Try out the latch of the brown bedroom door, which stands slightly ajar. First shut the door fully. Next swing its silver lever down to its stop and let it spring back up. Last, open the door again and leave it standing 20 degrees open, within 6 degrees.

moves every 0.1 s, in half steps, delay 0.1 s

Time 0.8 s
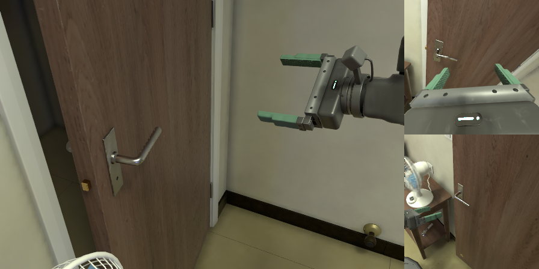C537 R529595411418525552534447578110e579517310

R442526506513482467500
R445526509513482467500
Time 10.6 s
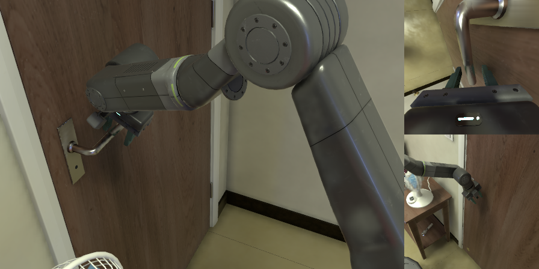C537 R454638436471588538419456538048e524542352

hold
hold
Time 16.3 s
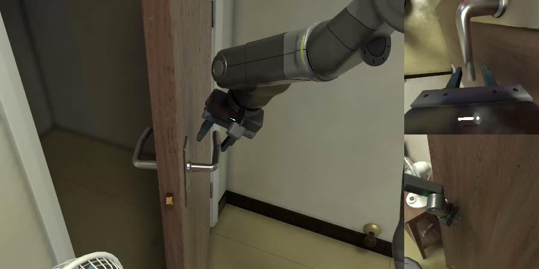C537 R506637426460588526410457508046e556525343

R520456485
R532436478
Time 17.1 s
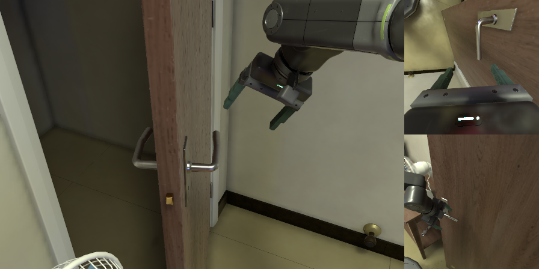C537 R527612417460587527410456508110e573518321

R526486491
R511496495
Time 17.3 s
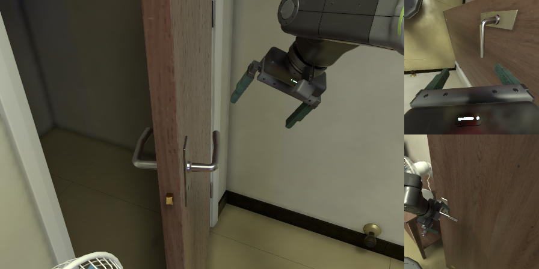C537 R531611416460588527410456508110e574518320

hold
hold
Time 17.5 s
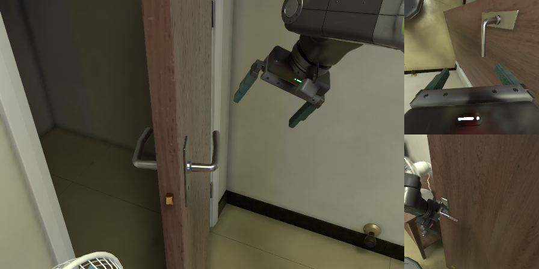C537 R531611416460588526410456508110e574518319

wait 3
R498500499
hold
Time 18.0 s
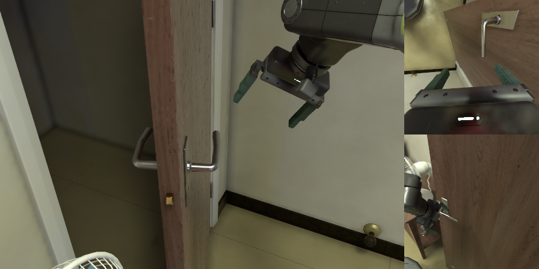C537 R531611416460588526410457508110e574518320

hold
R499500497
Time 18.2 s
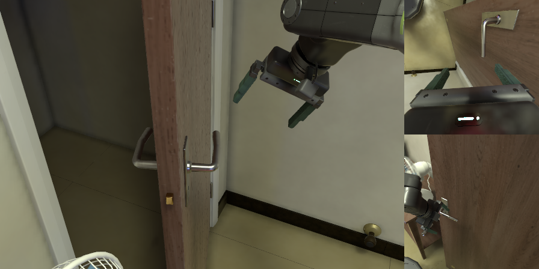C537 R531611416460588526410457508110e574518320

hold
hold
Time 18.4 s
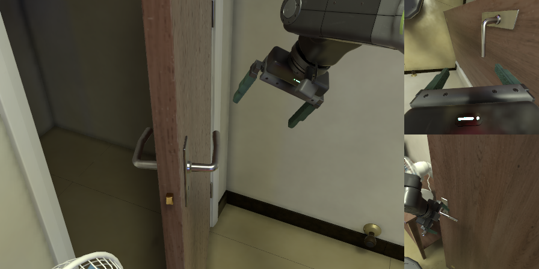C537 R531611416460588527410457508110e574518320

hold
hold
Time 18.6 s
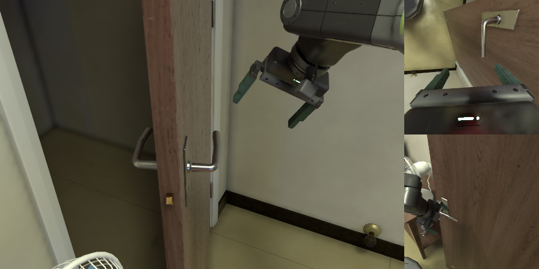C537 R531611416460588527410457508110e574518320

hold
hold
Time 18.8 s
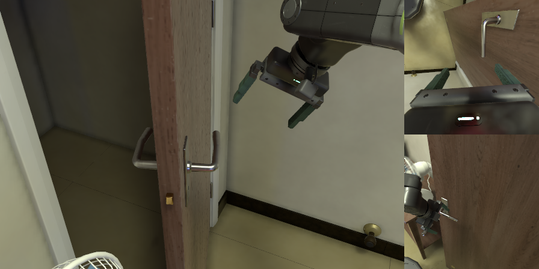C537 R531611416460588527410457508110e574518320

done
